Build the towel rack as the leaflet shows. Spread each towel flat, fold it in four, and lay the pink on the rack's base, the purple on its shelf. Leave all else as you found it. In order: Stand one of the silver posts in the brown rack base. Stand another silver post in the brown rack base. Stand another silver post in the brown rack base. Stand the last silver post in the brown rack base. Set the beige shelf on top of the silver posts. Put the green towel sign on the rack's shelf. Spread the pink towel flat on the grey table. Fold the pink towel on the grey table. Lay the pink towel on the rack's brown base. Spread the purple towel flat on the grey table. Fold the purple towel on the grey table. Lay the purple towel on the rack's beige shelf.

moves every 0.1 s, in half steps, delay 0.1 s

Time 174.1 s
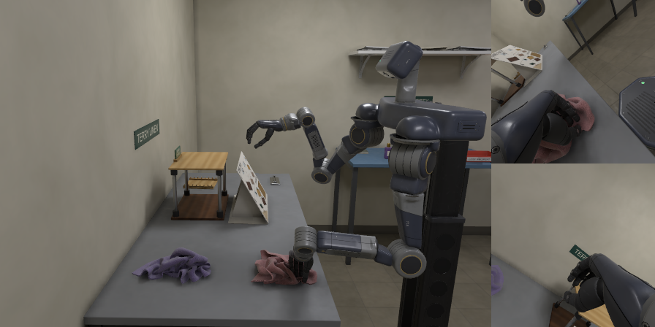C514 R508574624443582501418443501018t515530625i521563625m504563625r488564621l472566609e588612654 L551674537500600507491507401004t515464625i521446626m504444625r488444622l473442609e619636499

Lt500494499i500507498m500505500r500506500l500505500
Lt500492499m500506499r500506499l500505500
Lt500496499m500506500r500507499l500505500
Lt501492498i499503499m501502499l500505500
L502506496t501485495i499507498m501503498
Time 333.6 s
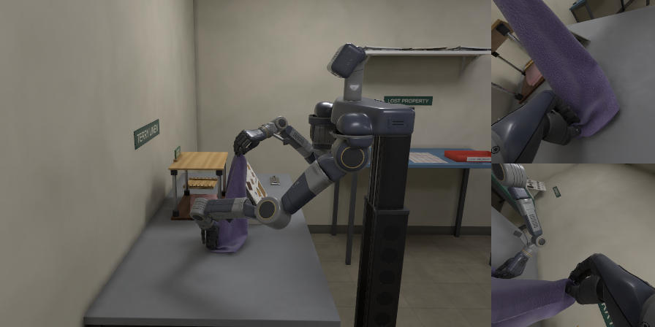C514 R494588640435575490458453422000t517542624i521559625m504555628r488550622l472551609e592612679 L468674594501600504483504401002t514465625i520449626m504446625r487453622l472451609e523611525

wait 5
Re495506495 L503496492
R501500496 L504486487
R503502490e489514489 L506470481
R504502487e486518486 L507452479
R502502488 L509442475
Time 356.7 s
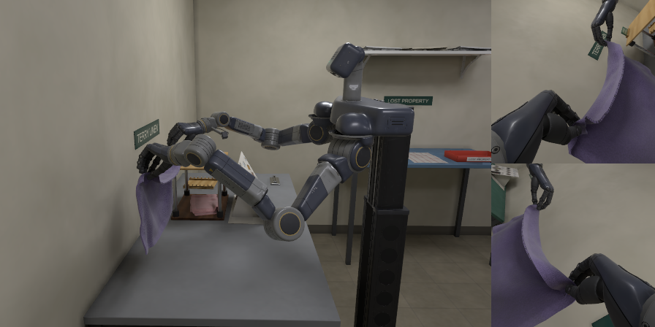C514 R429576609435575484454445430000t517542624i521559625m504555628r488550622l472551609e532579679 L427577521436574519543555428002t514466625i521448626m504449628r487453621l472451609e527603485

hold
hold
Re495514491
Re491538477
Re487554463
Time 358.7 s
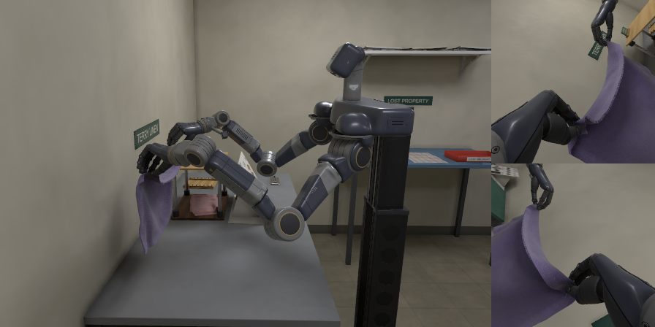C514 R429576609435575484454445430000t517542624i521559625m504555628r488550622l472551609e526604652 L427577521436574519543555428002t514466625i521448626m504449628r487453621l472451609e527603485

Re491512459
Re493510461
R504502500e496508470 L504502501
R506508501 L506508501
R508520503502500500500 L508518501498500498500
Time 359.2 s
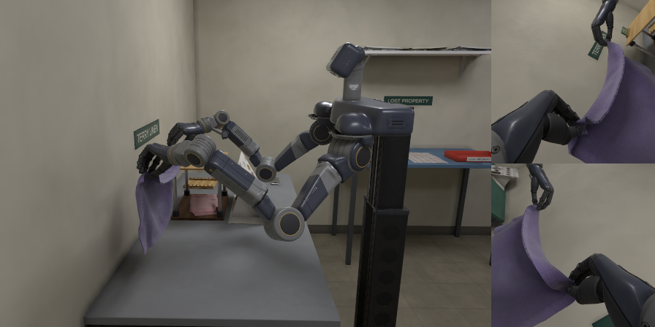C514 R429576609435575484454445430000t517542624i521559625m504555628r488550622l472551609e524607645 L427577521436574519543555428002t514466625i521448626m504449628r487453621l472451609e527603485

R512532502 L512528502
R516540500 L517536504
R518544502500502498500 L518540502500502498500
R524544501501500496500 L522542501498502496500
R530546500501500496500 L530544500498500496500
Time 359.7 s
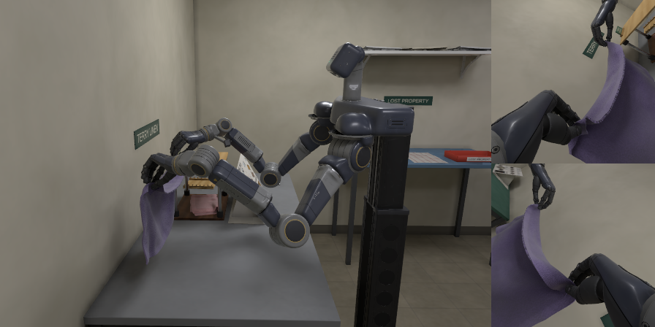C514 R432586609436575485454446430000t517542624i521559625m504555628r488550622l472551609e530614643 L430586521437575519543554428002t514466625i521448626m504449628r487453621l472451609e531609486

R534546502501500496500 L536546500500500496500
R538548501501500496500 L540546497500500496500
R544550501501500496500 L544548499497500494500
R548552500501500494500 L548552498497500494500e543532505
R550554500501500494500 L550554498497500494500
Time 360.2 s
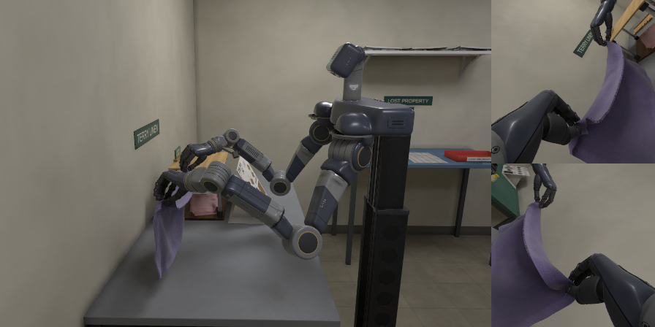C514 R442600609439578486451449429000t517542624i521559625m504555628r488550622l472551609e541623642 L440600521440578517545551427002t514466625i521448626m504449628r487453621l472451609e541618488

R552554500501500494500 L552554498499500494500
R553554502501500494500 L554556499499500492500
R555556501501500492500 L554556497497500492500
R557558501503500492500 L556556497497502492500
R559558501503498492500 L560558499497502490500
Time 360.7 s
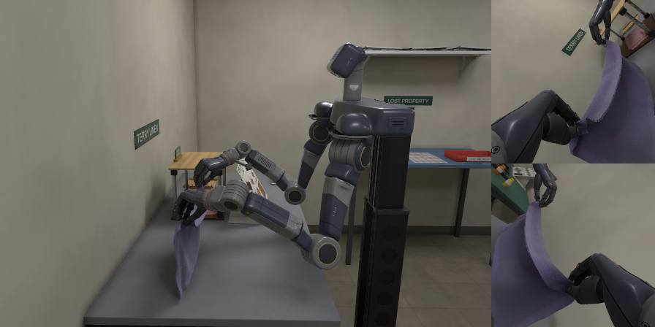C514 R456615609444582487448453429000t517542624i521559625m504555628r488550622l472551609e557632637 L454616520445582516549547426002t514466625i521448626m504449628r487453621l472451609e556628494

R561558501503498490500 L562558498497500490500
R563558500503500490500 L560558497497500490500
R563560500503500490500 L560558497497500490500
R561560501503500490500 L562558498497500490500
R561558501501500492500 L562558498497500490500
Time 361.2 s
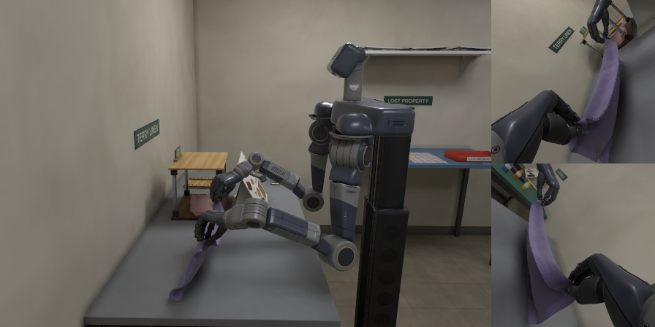C514 R473632609451587489445459427000t517542624i521559625m504555628r488550622l472551609e576636629 L471632519452587514552541425002t514466625i521448626m504449627r487453621l472451609e571635506

R561558501501500492500 L560558497497500490500
R561558501503500490500 L560558497497500490500
R561560503503500490500 L560560497497500490500
R561560501503500490500 L562560496497500490500
R561560501503500490500 L562558498497500490500
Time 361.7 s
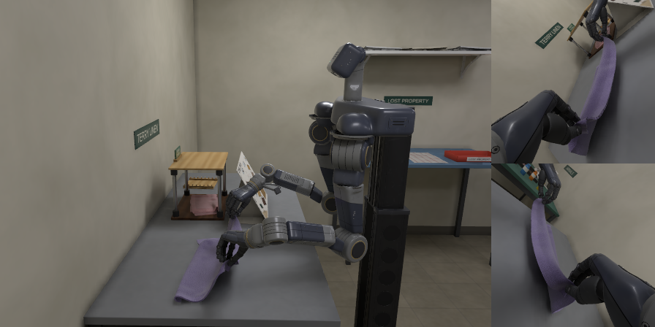C514 R492651609460591490441466427000t517542624i521559625m504554627r488550622l472551609e597634617 L490651518460591511555533424002t514466625i521448626m504449627r487453621l472451609e585636527

R559556501503500492500 L558554497497500490500
R555550501503500492500 L556552497497500490500
R549542502501500492500 L550542496499500490500
R543532503501500492500 L542532497499502490500
R536524502503500492500 L536524498497500492500e503492526
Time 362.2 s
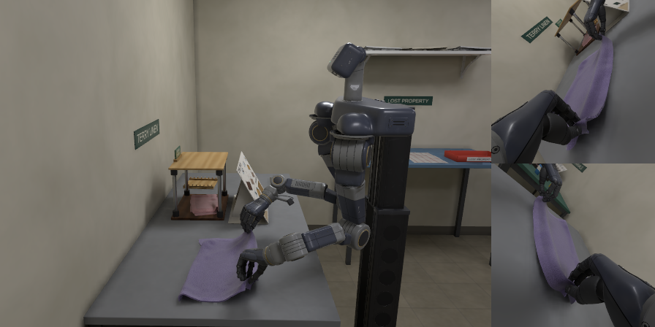C514 R505664610467594492439472426000t517542624i521559625m504554627r488550622l472551609e607630610 L504664517467594509558528423002t514466625i521449626m504450627r487453621l472451609e590634538

R534520502503500494500 L534520496497500492500e501492526
R532518502501500494500e522488497 L534518496497500494500
R531518504501500494500e521490503 L532516496497500494500
R527514503501500494500 L526512497497500494500
R518510502 L518510496
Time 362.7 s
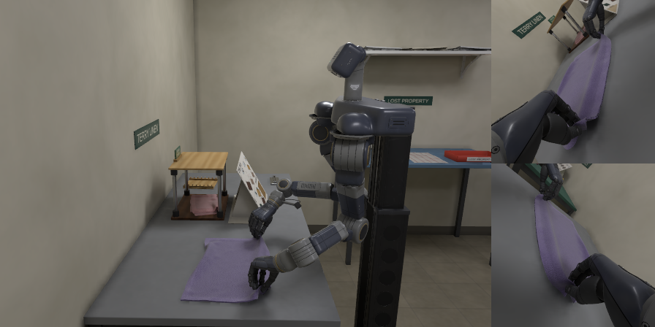C514 R515671610473596494437477425000t517542624i521559625m504554627r488550622l472551609e614627608 L513670516474596508559522423002t514466626i521449626m504449627r487453621l472451609e591631544

R510504501 L510506497500500498500
R504502501
hold
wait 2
Rt499514494i500494498m500494496r499503500l499503501 Lt502480493i500508497m500505497r500496501l499496501
Rt498496499i500506500m499508499r499512501l498513502 Lt501497498i501492501m500489500r499488502l497486502
